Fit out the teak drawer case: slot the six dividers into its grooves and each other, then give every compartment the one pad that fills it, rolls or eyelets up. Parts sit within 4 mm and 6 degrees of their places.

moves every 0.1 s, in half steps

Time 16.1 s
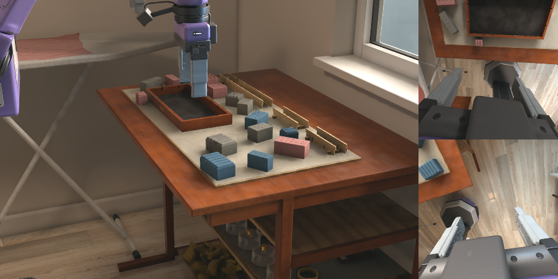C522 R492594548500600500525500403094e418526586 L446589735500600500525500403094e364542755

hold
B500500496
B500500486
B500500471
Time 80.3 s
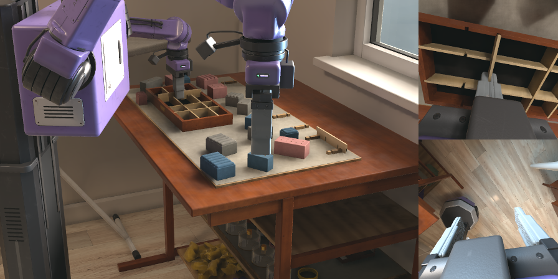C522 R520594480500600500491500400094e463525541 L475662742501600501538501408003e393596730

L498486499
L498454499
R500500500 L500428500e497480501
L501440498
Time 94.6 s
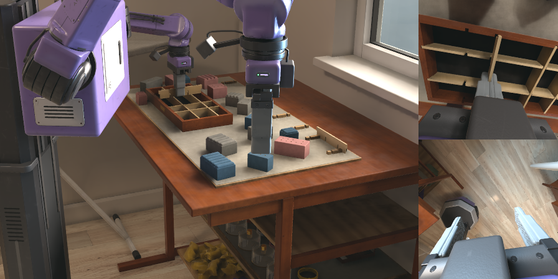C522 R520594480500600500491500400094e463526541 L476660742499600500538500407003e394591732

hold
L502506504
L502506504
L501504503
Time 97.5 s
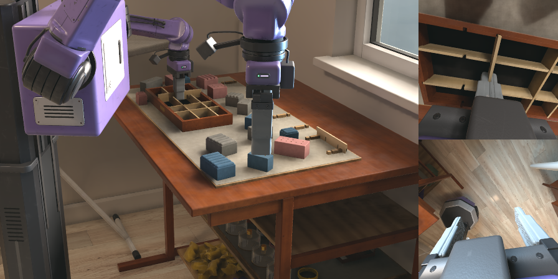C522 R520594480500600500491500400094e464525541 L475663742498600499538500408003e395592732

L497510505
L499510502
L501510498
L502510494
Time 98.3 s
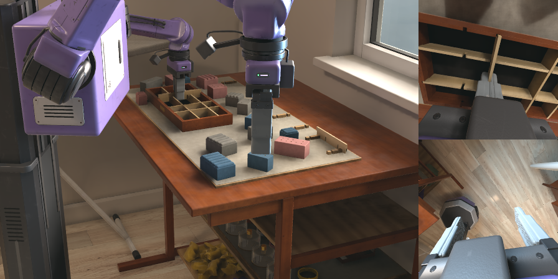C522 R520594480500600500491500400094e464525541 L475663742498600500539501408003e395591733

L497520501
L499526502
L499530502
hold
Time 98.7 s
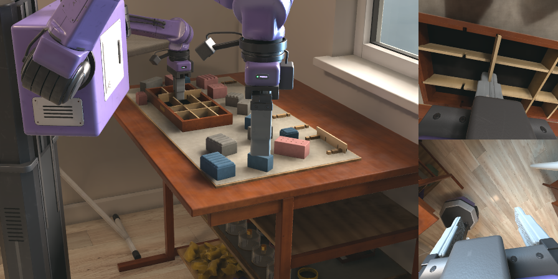C522 R520594479500600500491500400094e464525541 L475663742498600500539501408003e395591733

L499532502
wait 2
L499512502
L499488502
L499454502498506503500e492488497
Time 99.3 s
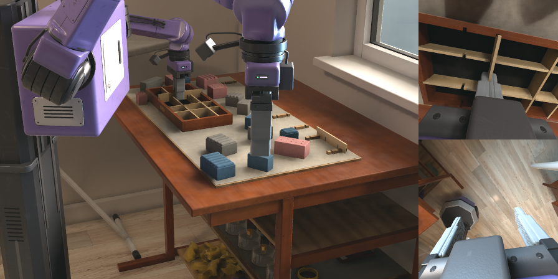C522 R520594480500600500491500400094e464525541 L475663742498600499538500408003e395591732

L499422502499514502500e495486497
L499430497500536500500
L499460497500560500500
L502492501500576500500
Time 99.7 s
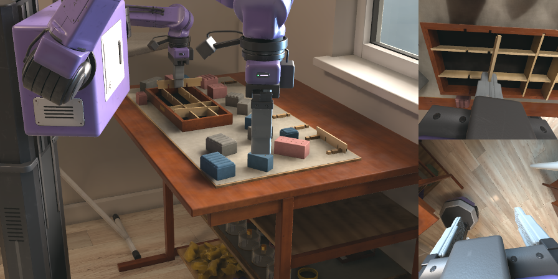C522 R520594480500600500491500400094e463525541 L475652742497600499521500402003e394590732

L504502505500580500500
L503504502500580500500e499526497
L502500501500580500500
L503500499500580500500
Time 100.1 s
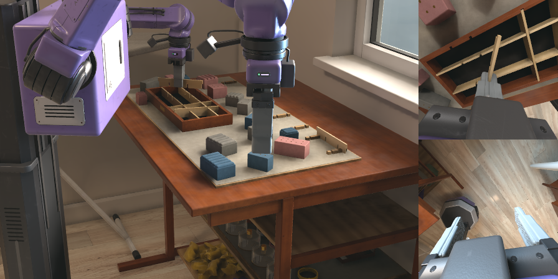C522 R520594480500600500491500400094e464525541 L476653742497600500471500404003e394594731

L502500501500580500500e501528496
L502502501500580500500
L502502501501582498500
L502500501501582498500
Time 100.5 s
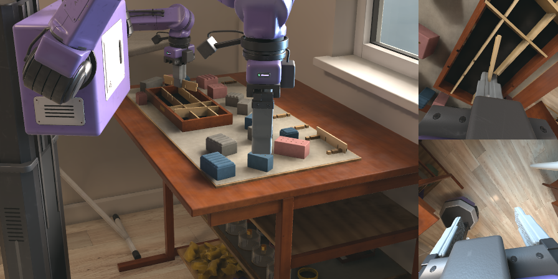C522 R520594480500600500491500400094e464525541 L476653743498600502429500429003e394599731

L501500498501580498500
L500500500500580500500e500526493
L500502500502580501500
L502502501500580500500e501534491
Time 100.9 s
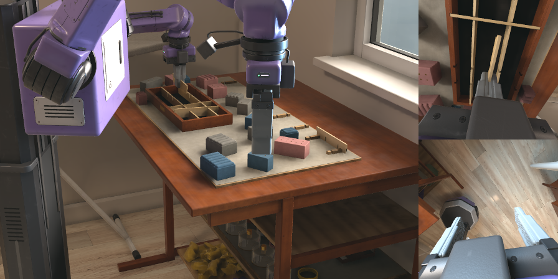C522 R520594480500600500491500400094e464525541 L476653743499600503404500472003e393603729

L503500499500580500500
L503500499500580500500
L503502499500582500500e504530491
L502504501500582500500
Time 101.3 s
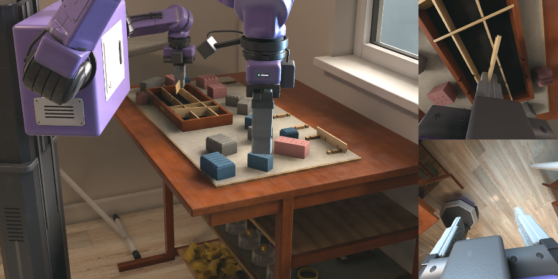C522 R520594480500600500491500400094e463525541 L477653743501600503402500521003e394608728

L502504501500580500500
L503504502501580498500
L503504499501580498500e501508496
L503506499500580500500e497496501
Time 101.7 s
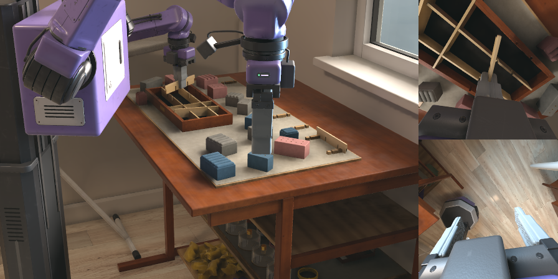C522 R520594480500600500491500400094e463525541 L477654743502600502425500566003e394612726

L503508499500576500500e498488503
L503512499500562500500e499496502
L503512499500544500500e496492502
L500510500500524500500e496490502
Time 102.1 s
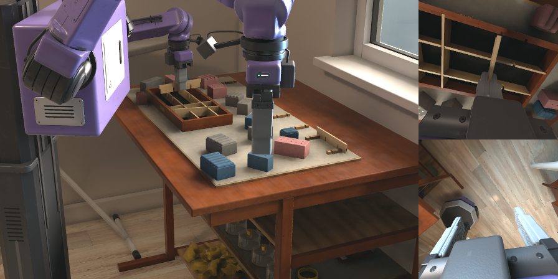C522 R520594480500600500491500400094e463525541 L478656743503600501456500590003e394611727

L500504500500512500500e495484504
L500502500
hold
hold
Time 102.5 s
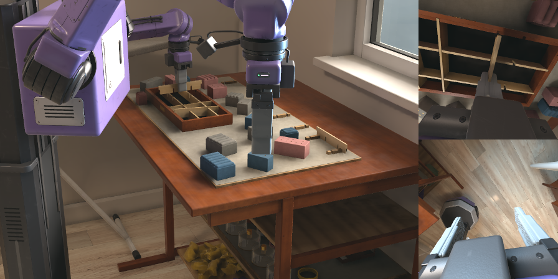C522 R520594480500600500491500400094e463525541 L477656743503600501461500592003e394609727

L500514500503500492500e488500489
L501526498505500489500e476504481
L497526498505500489500e476498481
L495516497e484490491
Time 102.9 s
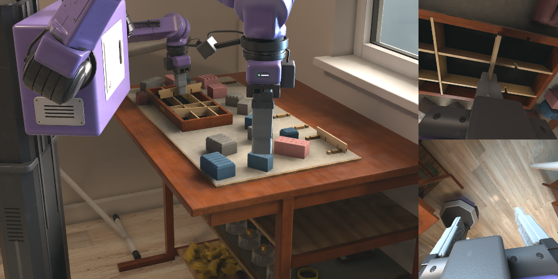C522 R520594480500600500491500400094e464525541 L478659743508600503461500592003e391609725

L494512498499500502500e495480504
L496520499497500508500e507478515
L499522502497500508500e514474519
L502520501497500508500e517474521
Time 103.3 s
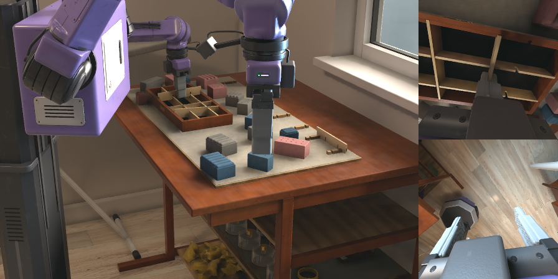C522 R520594480500600500491500400094e464525541 L477662743505600502461500592003e391605727

L500514500e510476514
L501508503e506482509
L498508506e501490503
L498506506
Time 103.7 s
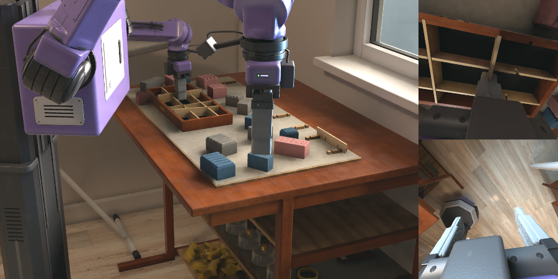C522 R520594480500600500491500400094e464525541 L477664743502600501461500592003e393601729

L498506506
L499506504
L500506500
L502506497
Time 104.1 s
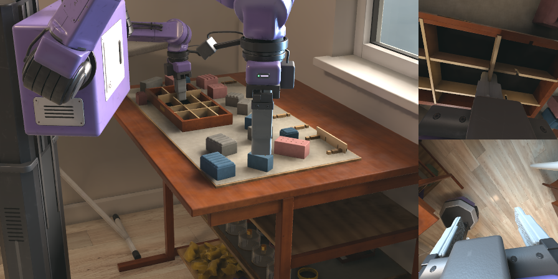C522 R520594480500600500491500400094e463525541 L477664743504600502461500592003e392601729

L502504494
L503504492
hold
L502504497
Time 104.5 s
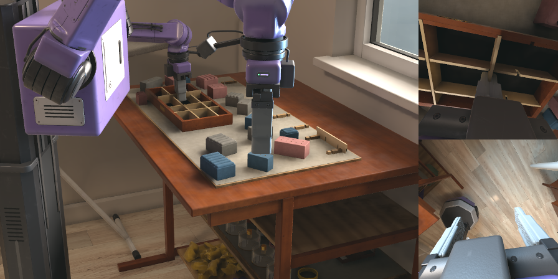C522 R520594480500600500491500400094e464525541 L477665743503600502461499592003e393601729

L501506498
L500510500
L500512500
L500514500
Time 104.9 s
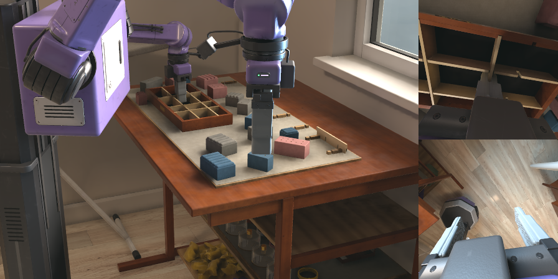C522 R520594480500600500491500400094e463525541 L477666743503600502461500592003e393602729

hold
hold
hold
L500506500499500497513
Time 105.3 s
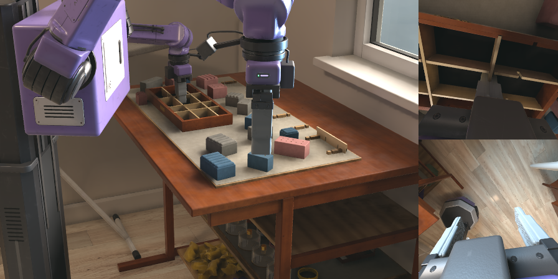C522 R520594480500600500491500400094e464525541 L477667743502600501461500592003e393601730

hold
hold
hold
L500498500
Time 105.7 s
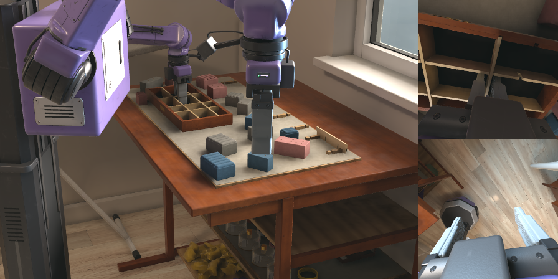C522 R520594480500600500491500400094e463525541 L477667743503600501461500592016e393602729

L500482500
L500458500
L500420500e498476503
L507396493500496500500e503466509
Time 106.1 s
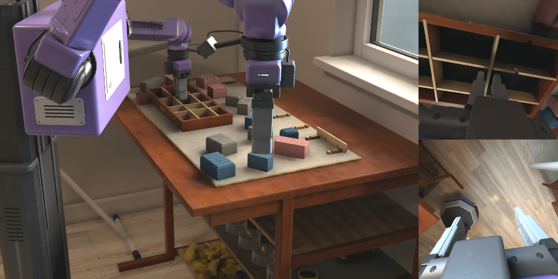C522 R520594480500600500491500400094e463525541 L477661743504600501461500592016e392600729

L540416467499482502500e534464531
L578458437499466502500
L606494413499456502500
L615506407499452502504
